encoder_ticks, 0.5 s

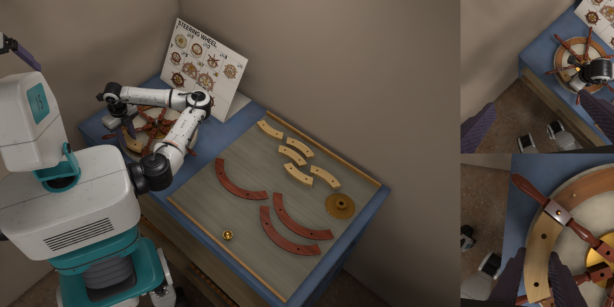R joints 84 47 -84 110 -93 94 39, 427 -198 84, -1 0 -100, 41 -91 0, 35. L joints 142 19 -85 67 -55 105 -131, 417 52 529, 27 -25 -93, -23 -95 19, 128. Torso joints 363. Base. Camera -639 -185 1311, 55 -24 -80, -39 -92 0
3007,2585,1094,3305,992,3112,2488,35,3662,2264,1085,2807,1424,3246,561,128,363,0,0,2048

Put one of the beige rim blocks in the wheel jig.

2992,2587,1087,3303,976,3098,2484,25,3662,2264,1085,2808,1424,3246,561,128,363,0,0,2048
